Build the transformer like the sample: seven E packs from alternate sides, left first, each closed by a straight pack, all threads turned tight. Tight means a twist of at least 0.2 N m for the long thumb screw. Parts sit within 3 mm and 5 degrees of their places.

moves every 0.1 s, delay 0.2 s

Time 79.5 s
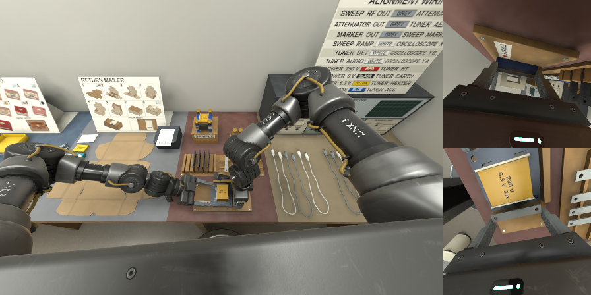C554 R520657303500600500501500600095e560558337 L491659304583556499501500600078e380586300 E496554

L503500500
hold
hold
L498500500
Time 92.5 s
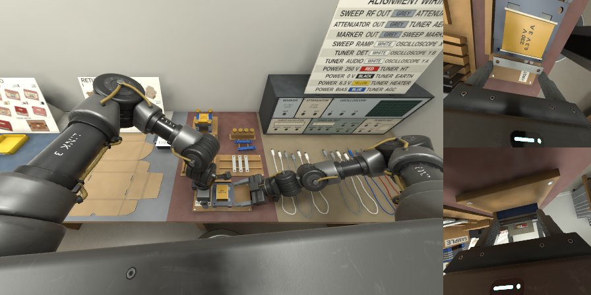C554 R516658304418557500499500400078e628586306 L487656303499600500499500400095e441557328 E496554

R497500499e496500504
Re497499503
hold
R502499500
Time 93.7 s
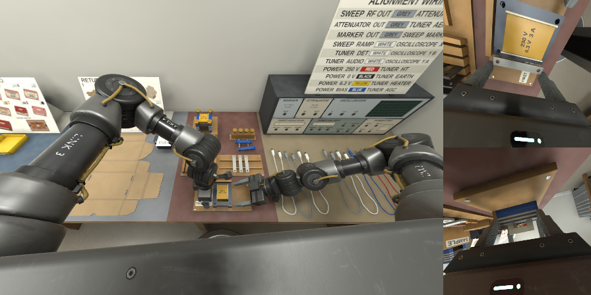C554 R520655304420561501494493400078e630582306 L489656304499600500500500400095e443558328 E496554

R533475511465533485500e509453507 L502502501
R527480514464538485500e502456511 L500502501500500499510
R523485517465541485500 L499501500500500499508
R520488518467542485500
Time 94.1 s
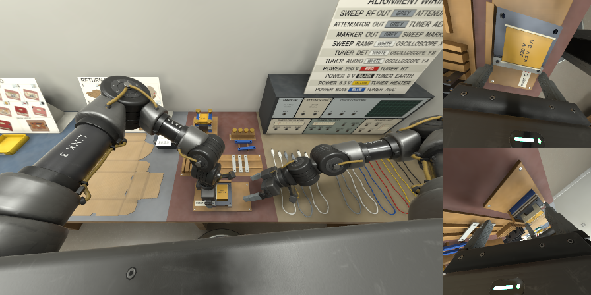C554 R533645308435576502448456427110e635564308 L491657304500600500500500400095e443558328 E496554

R517493520470544485500
R513497522472546485500
R508501525475547485500e467475527 L496503500
R504505527478549484500e460477529 L491506500e496502499
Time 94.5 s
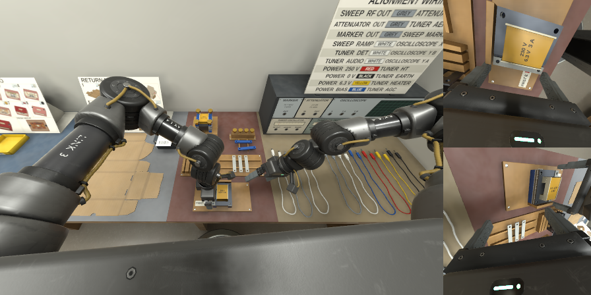C554 R540641316453588501412453496110e628551315 L491657304500600500500500400103e443559328 E496554

R499510529481550484500e453484530 L492508500e494504500
R495514530484551484500e450492528 L496506500500501500460e498506499
R494515531488551484500e447497526 L500503500500500500460
R494516530490550485500e450503521 L501501500500500500460
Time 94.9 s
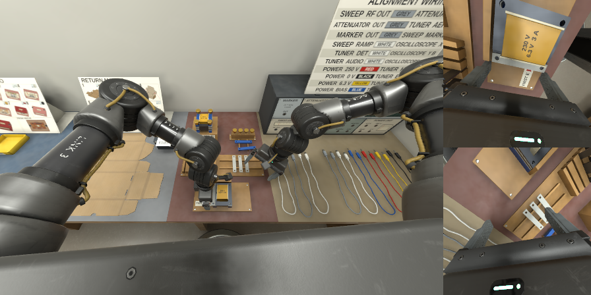C554 R541645328475597501429481568110e610545327 L488660304500600500499500400101e442560328 E496554

R494516528494545487500e456508516 L500500500500500500474
R495516525497537489500e461509512
R496513519499527492500e469507508
R497511512499518494500e481509506
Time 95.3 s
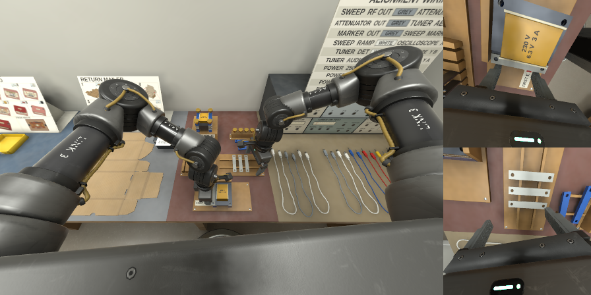C554 R538652340494600500484499599110e591547335 L488660304500600500499500400063e441561328 E496554

R499506506500509497500e492507503 L505500499
L508499500
L508500500
hold
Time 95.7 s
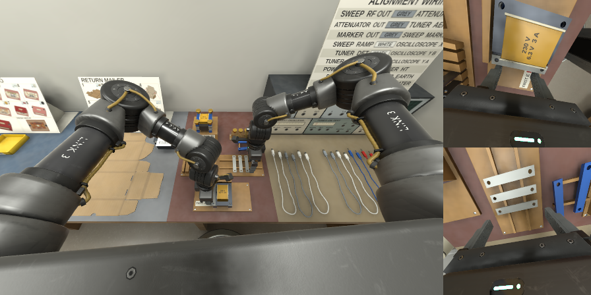C554 R537655344500600500501500600110e586550336 L490660304500600500499500400060e443561328 E496554

L501500500
hold
L498500500
L496500499
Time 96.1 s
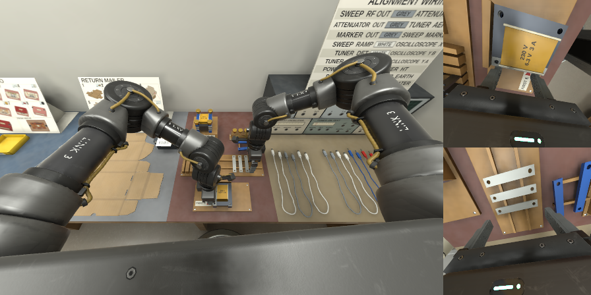C554 R537655344500600500501500600110e586550336 L491660304500600500499500400060e444561328 E496554

hold
hold
hold
L497490501500500499500
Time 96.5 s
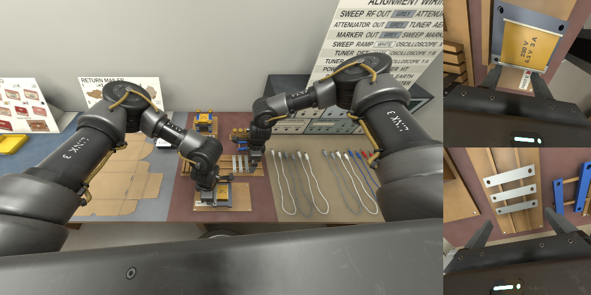C554 R537655344500600500501500600110e586550336 L490660304500600500499500400060e443561328 E496554

L494478504500500497540
L488468515500500491540
L483464527500500486540
L479471541500500481540
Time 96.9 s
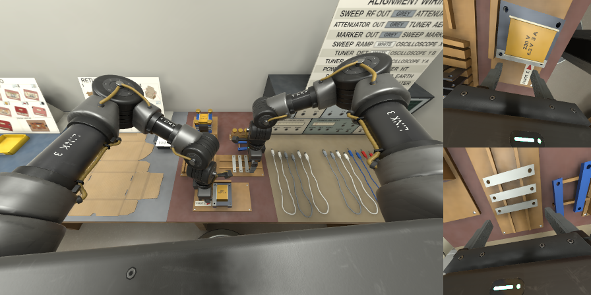C554 R537655344500600500501500600110e586550336 L487653307506600500499500400067e433555328 E496554

L478480550500500479529
L477485555500500478500e419507471
R500500500 L479487554500500478500e435508470
L482493547500500480500e456513476
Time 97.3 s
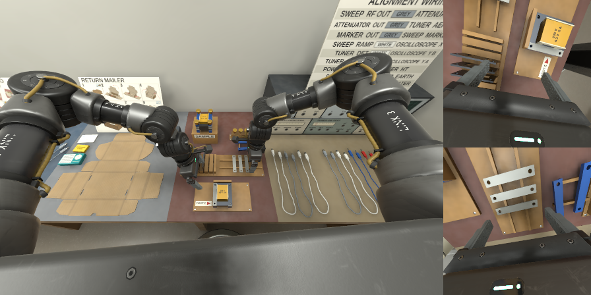C554 R538655344500600500501500600110e587550336 L479643326534594500499500400110e399553320 E496554

L485501539500500484500e472515482
L490507526501500489500
L494510514501500494500
L498506506
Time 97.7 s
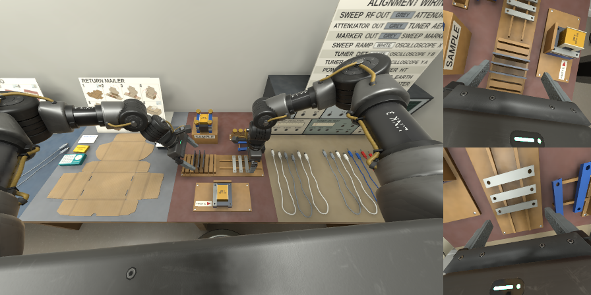C554 R537656344500600500501500600110e586550336 L472642343555583499499500400110e385559313 E496554

L500503501500499499500
hold
L500500499500500500500
L500501500
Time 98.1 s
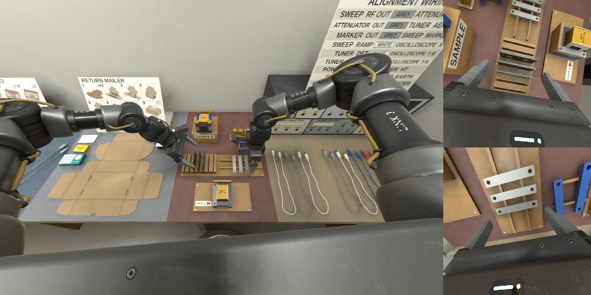C554 R537656344500600500501500600110e586550336 L471644345557582500500500400110e384561312 E496554

L501509500
L501517500
L500519499
L500515500500500499474
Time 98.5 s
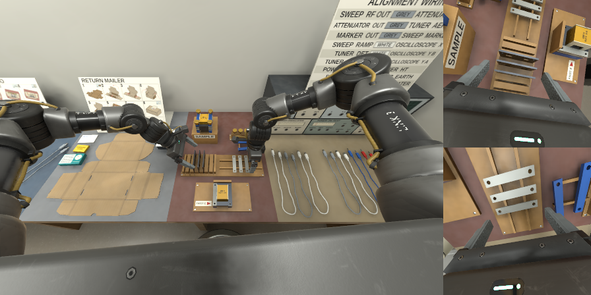C554 R537656344500600500501500600110e586550336 L472648344557582500499500400110e385563312 E496554

L500508500
L500503499500500500500
hold
L500499500
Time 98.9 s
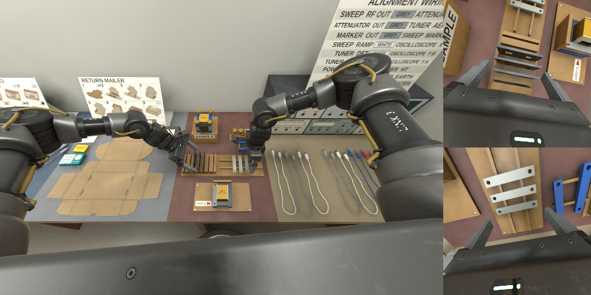C554 R537656344500600500501500600110e586550336 L472652344558582500499500400096e386566312 E496554

hold
L500498500
L500491500
L500481500
L500471500
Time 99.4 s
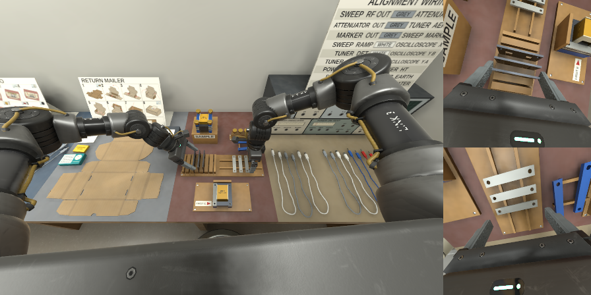C554 R537656344500600500501500600110e586550336 L472651344558582500499500400095e386565312 E496554

L500466497501502500500e494477500
L496470486508512498500e486477493
L494480473517523497500
L494487467525532495500
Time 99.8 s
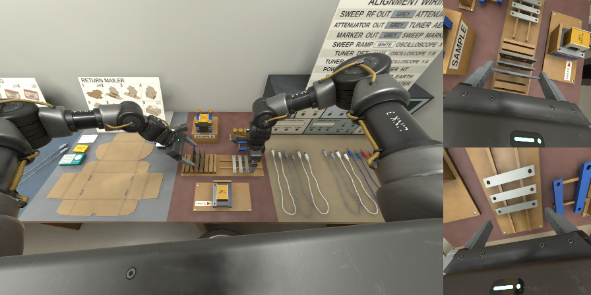C554 R537655344500600500501500600110e586549336 L471638344558582500496502400095e382556311 E496554

L497492467529538495500
L500495470531539495500
L502498472532538495500
L503500473533538494500e488504488
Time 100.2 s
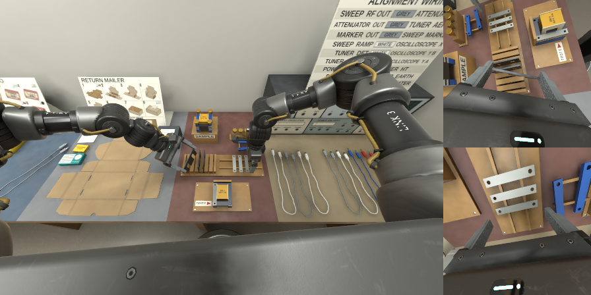C554 R537655344500600500501500600110e586550336 L470634331563578500453539421095e374555304 E496554

L504501475534538494500
L503503478534536495500
L503506478535536495500
L503509480536535494500
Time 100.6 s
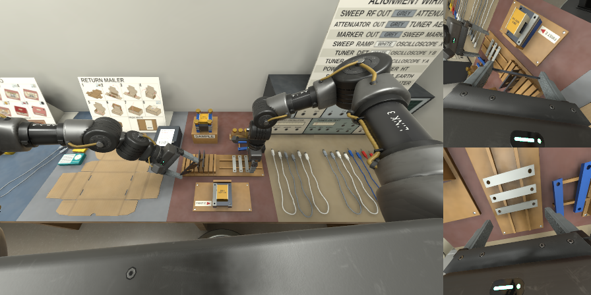C554 R537655344500600500501500600110e586549336 L471634319569572500429568483095e369558299 E496554

L503511482537534494500
L503514485538534494500e496515492
L503516487539533495500
L504519488539531495500
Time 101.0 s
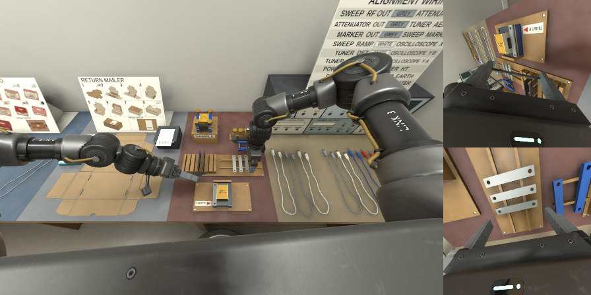C554 R537655344500600500501500600110e586549336 L472638311575566500444563554095e366564295 E496554

L505521488537529495500
L507524489533526495500
L509525491527520496500e508520502
L509522493518513497500e509518503
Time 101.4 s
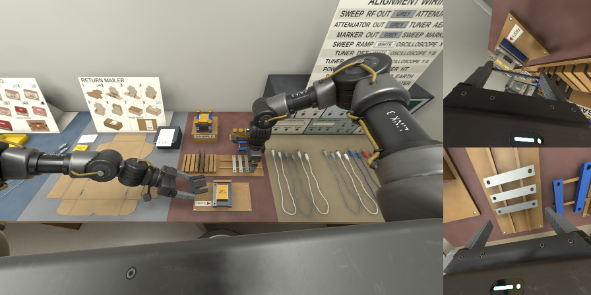C554 R537655344500600500501500600110e586550336 L474647306580560500482523596095e366574292 E496554

L507516496511507499500
L504509498505503500500
L502503499
hold
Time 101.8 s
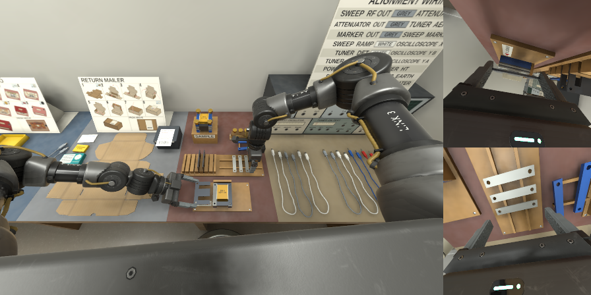C554 R537655344500600500501500600110e586549336 L477656304582558500500500600095e369579293 E496554

hold
R500510500 L506500500500501501500
R500519500 L512501500500501502500
R500520500 L512502501
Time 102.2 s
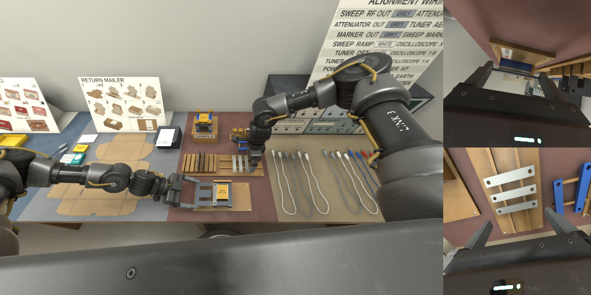C554 R537655344500600500501500600110e586551336 L478656304581558500500500600095e371580294 E496554

R501515501500500500474 L510501502
R500508500 L509501501
L510500500
R500500499 L513500500
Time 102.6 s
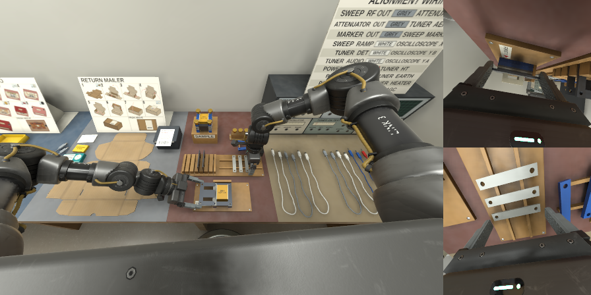C554 R537663344500600500501500600103e585556336 L483657304580559499501500600095e374581297 E496554

L516500500
R501500500 L516500500
R500498500 L513500499
R500491500 L508500499
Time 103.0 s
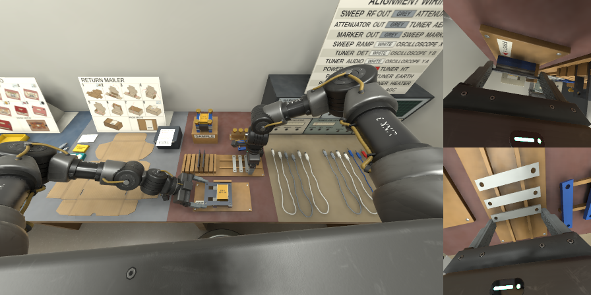C554 R537663344500600500501500600095e585556336 L489657304580559499501500600095e379584300 E496554

R498484496 L504501500500500500510
R494482480e498486501 L501501500500500500508
R489485462e492489502
R485488452 L500500499
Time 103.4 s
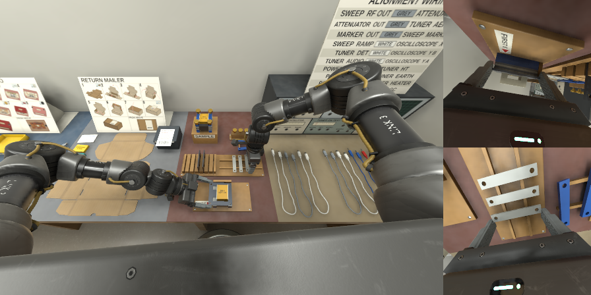C554 R537659343500600500501500600095e585552336 L492657304581559499501500600097e381585301 E496554

R483491448 L498500499
R482493447 L491499500
R483495449 L484499500e489492494
R482498457 L487500500
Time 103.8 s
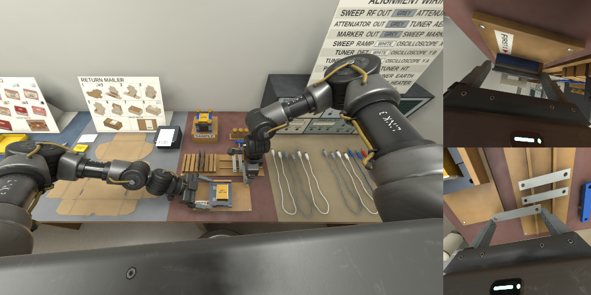C554 R530654322500600501501499600095e577551337 L491657304581559499501500600103e379584300 E496554

R481501466 L495500500500500500475
R484503479e470505499 L500500500
R488504488e478504498
R493503494e488502499
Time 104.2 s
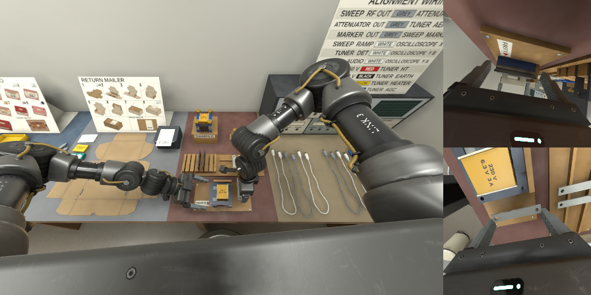C554 R523653306500600500501500600095e563554338 L487657304581559499501500600103e377583300 E496554

hold
R499500500 L503499500
L506499500
L509500500
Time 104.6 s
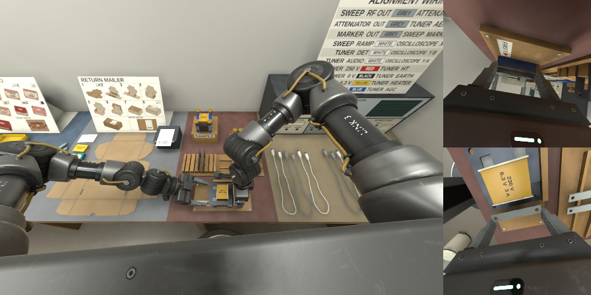C554 R520654303500600500501500600095e560554338 L487657304581559499501500600078e377583300 E496554

L509500500
L508500500
L506500500
L504500500
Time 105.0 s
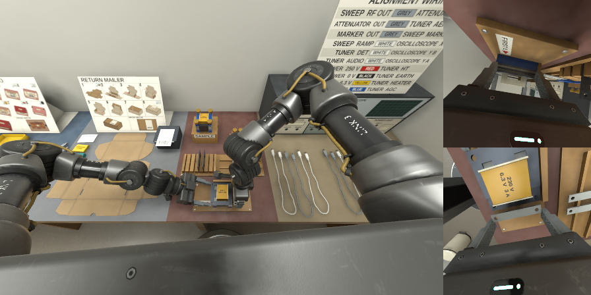C554 R520654303500600500501500600095e559555338 L490657304581559499501500600078e380584301 E496554

L503500500
hold
hold
L498500499
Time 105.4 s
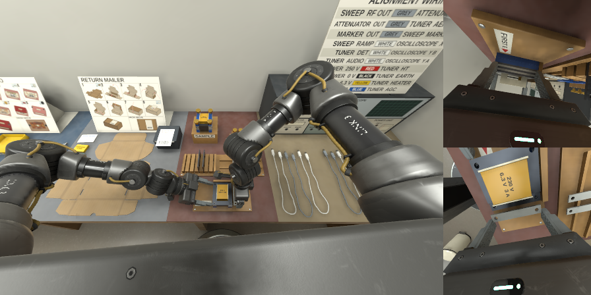C554 R520654303500600500501500600095e560555338 L492657304581559499501500600078e381584302 E496554

L496500499
hold
hold
hold
